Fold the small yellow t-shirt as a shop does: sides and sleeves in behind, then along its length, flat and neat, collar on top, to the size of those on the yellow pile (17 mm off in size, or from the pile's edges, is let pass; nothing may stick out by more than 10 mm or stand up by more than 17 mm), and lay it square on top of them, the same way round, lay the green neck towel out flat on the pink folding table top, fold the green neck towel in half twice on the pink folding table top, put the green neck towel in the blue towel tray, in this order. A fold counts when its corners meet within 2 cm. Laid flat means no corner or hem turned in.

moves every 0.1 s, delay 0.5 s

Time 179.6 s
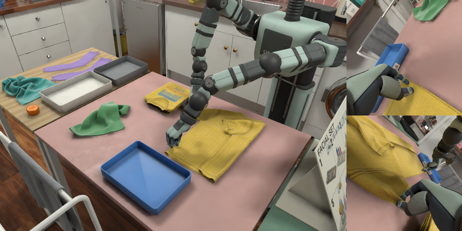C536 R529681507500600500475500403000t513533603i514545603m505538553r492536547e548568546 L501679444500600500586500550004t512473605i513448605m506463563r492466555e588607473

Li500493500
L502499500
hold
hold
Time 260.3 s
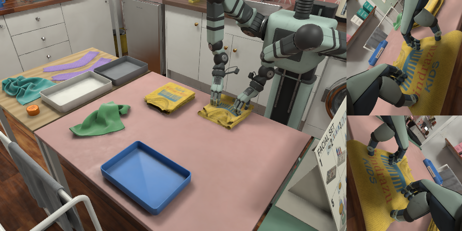C536 R556678523500600499473499404045t512511605i518568605m504568605r490568602e548564558 L580679503500600500588500547044t512489604i518433605m504432605r489432602e619582476

R501499501 L501497500
R501494501 L501493500
R501489501 L501488500t499501500
R501485500m501500500 L501484499t499501499
R501482499i500501500 L500482499t500492499i500505500m500503500r500504500
R500482499 L500482498t501483497i499510499m501505499r500506500
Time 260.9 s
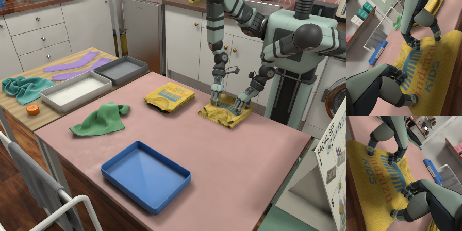C536 R556678524500600499473499404044t512511604i518568605m503568605r490568602e548564558 L581679504500600500588500547044t513489605i518433605m503432605r489432602e619582476

R499482499500501500500 L500482498500501500500t500499500i500499500m501500500r500499500
R499482498 L500483497m500498500
R499483498 L500484497
R500486499500501500500 L500486497500501500500
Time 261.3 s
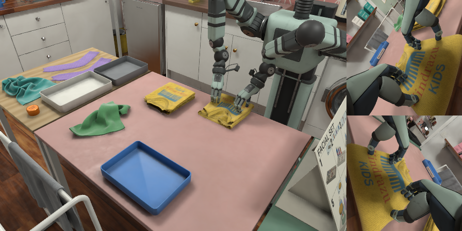C536 R556674524500600500473500404044t512511604i518566605m503568605r490568602e551559560 L581674503500600500588500547046t512491605i518433605m503432605r489432602e620578476

R500490500 L500490499
L501495500
hold
hold
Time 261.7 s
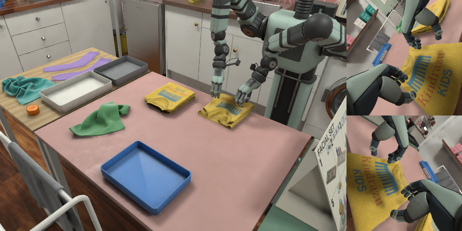C536 R555666523500600500472500404044t512511604i518567605m504568605r490568602e559550563 L580666502500600500588500547040t512486604i518434605m504433605r489433602e625571474

hold
hold
R502499500 L502499500
R503499499 L502500499
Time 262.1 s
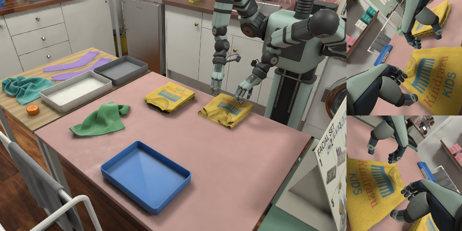C536 R554662523500600500471500404044t512511604i518567605m504568605r490568602e561548564 L580662502500600500589500546043t512488605i518433605m503433605r489432602e627570473

L502500499
hold
hold
hold
R501499499 L502499500
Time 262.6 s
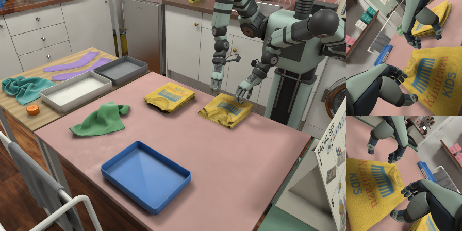C536 R554662523501600500471500404044t512511604i518567605m504568605r490568602e561548564 L580662502500600500589500546043t512488605i518433605m503433605r489432602e627570473

R501499498 L502499498 B499499500
R502499497 L502500497 B498497500
R502500497 L502500496 B497496501
R502500496 L501499496 B496495501
R502499494 L502499494 B496494501
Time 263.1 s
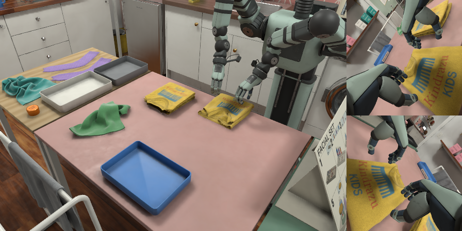C536 R555662523501600500471500404044t512511604i518567605m504568605r490568602e562547563 L580662501500600500589500546043t512488605i518433605m503433605r489432602e627570473

R502499493 L502499492 B495493501
R502500491 L502500491e507505488 B494492501
R502500491500501501500 L502500491 B494492501
R503499490 L503499490 B493491502
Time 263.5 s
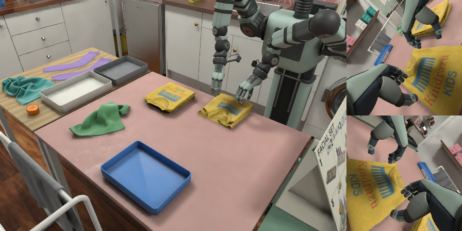C536 R555663523501600500471500404044t512511604i518567605m504568605r490568602e562547564 L580662501500600500589500546043t512488605i518433605m503433605r489432602e628570473

R503499489 L503499489500501500500 B493490502
R503499488 L503499488 B492489502
R502499488 L502499488 B492489501
R502499487 L502500487 B491488501
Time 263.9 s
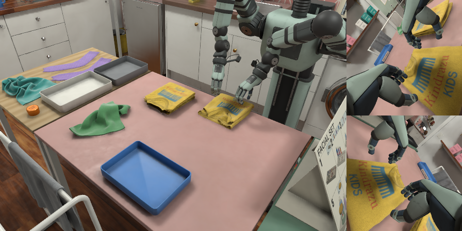C536 R555663522500600500471500404044t512511604i518567605m504568605r490568602e564548564 L580663501500600500589500546043t512488605i518433605m503433605r489432602e630571473

R503499487500501500500 L503500486 B491487502
R503499487 L503499486 B491487503
R503500486 L503499486 B490487502
R503500485 L503500486500501500500 B490487502
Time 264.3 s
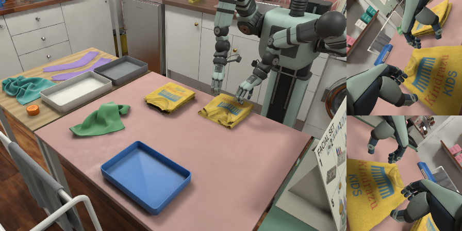C536 R555662522500600500471500404044t512511604i518567605m504568605r490568602e567548564 L580662501500600500589500546043t512488605i518433605m503433605r489432602e634571474

R503499486 L503500486 B490487502
R503499486 L503499485 B490487502
R503500486500501500500 L503499486 B491487502
R503499486 L503499486 B491487502
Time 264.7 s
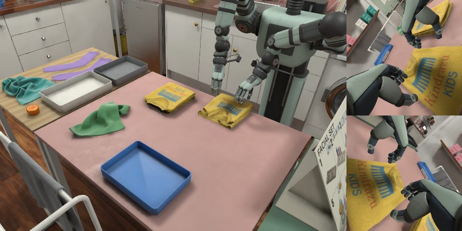C536 R555662522500600500471500404044t512511604i518567605m504568605r490568602e569548566 L580662501500600500589500546043t512488605i518433605m503433605r489432602e638572476

R502499486 L502500486 B491487502
R502499487 L502500487 B491487502
R503499488 L502499488 B491488502
R503500489 L502499487500501500500 B491489502
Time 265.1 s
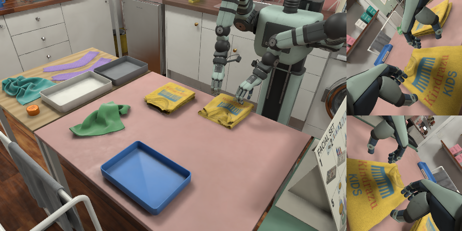C536 R555662522500600500471500404044t512511604i518567605m504568605r490568602e572549569 L581662501500600500589500546043t512488605i518433605m503433605r489432602e644573479

R503500489 L503499488 B492489502
R502499489 L503499489 B493490501
R501499490500501500500 L501500490 B493491501
R501499491 L501500491e507506495 B493491501
